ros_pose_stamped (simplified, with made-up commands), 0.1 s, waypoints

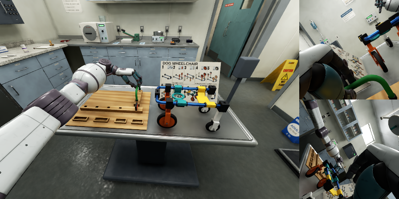R 522 -538 301, 58 47 -67, 3 81 59, 46, tips 21 25 154, 29 91 154, 6 91 154. L 960 132 125, -1 -54 -84, 1 84 -54, 10, tips 22 -43 153, 34 -73 154, 9 -73 154. Base. Head 3 36. Camera 263 5 511, 81 4 -59, 5 -100 0
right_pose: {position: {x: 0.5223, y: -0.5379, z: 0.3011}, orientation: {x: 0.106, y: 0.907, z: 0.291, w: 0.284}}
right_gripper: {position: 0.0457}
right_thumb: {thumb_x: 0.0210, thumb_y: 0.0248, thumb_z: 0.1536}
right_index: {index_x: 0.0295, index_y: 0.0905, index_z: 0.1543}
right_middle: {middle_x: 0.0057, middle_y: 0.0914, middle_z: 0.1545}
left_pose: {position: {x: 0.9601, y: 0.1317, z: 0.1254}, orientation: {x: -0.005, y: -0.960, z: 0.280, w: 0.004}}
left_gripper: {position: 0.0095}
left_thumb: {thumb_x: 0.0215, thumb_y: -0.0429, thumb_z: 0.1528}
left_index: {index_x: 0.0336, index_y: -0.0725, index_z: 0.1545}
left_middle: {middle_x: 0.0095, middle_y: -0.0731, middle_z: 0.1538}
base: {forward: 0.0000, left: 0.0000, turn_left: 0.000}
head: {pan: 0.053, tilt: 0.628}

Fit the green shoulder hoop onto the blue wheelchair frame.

right_pose: {position: {x: 0.5219, y: -0.5380, z: 0.3013}, orientation: {x: 0.106, y: 0.908, z: 0.290, w: 0.284}}
right_gripper: {position: 0.0467}
right_thumb: {thumb_x: 0.0209, thumb_y: 0.0249, thumb_z: 0.1536}
right_index: {index_x: 0.0294, index_y: 0.0904, index_z: 0.1542}
right_middle: {middle_x: 0.0058, middle_y: 0.0923, middle_z: 0.1538}
left_pose: {position: {x: 0.9565, y: 0.1244, z: 0.1555}, orientation: {x: -0.002, y: -0.960, z: 0.279, w: -0.001}}
left_gripper: {position: 0.0000}
left_thumb: {thumb_x: 0.0224, thumb_y: -0.0532, thumb_z: 0.1498}
left_index: {index_x: 0.0327, index_y: -0.0672, index_z: 0.1528}
left_middle: {middle_x: 0.0083, middle_y: -0.0669, middle_z: 0.1522}
base: {forward: 0.0000, left: -0.0001, turn_left: 0.000}
head: {pan: 0.050, tilt: 0.630}
